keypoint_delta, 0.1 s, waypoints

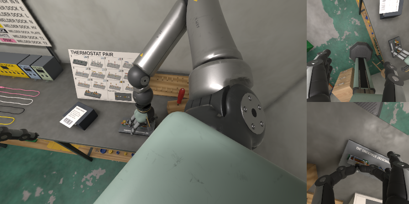R -40 580 304, -1 100 1, -93 -1 -37, 7, tips 0 -14 129, 23 78 145, 0 10 131, -23 78 145. L -335 277 55, 0 100 0, 62 0 79, 126, tips 0 76 145, 23 -74 147, 0 -74 147, -23 -74 147. Base. Head -52 52. Camera 637, 0 79 61, 100 0 0

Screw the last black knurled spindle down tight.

R501501500495500498503499501t500501499i500500500m500499499r500501499 L500500500500500500500500500 B500500500 E503500
